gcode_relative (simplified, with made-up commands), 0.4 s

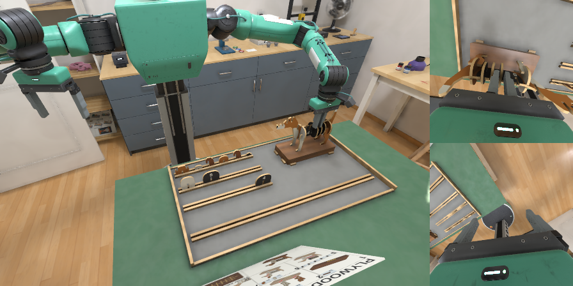R 427 -348 391, -1 0 -100, -39 -92 0, 110. L 478 518 166, 0 0 -100, 1 -100 0, 12. Base. Camera 1040 -106 687, -74 23 -64, 32 95 -3

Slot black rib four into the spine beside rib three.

T1 G91 G1 X-0.4 Y0.1 Z0.2
T2 G91 G1 X10.8 Y-34.0 Z56.7 A0.1 B-0.2 C-13.2 S16.9
